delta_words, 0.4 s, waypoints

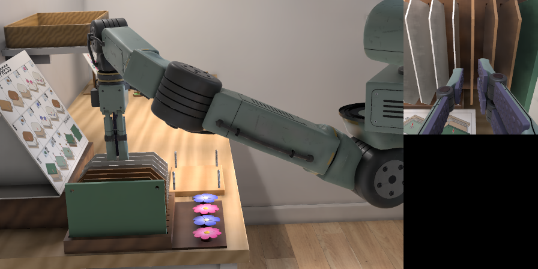R -194 409 1383, 0 100 0, 2 0 -100, 18. Base. Camera 587, -1 27 96, 100 3 0

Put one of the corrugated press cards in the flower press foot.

R right 1 down 42 near 2 tipaway 0 B500500500
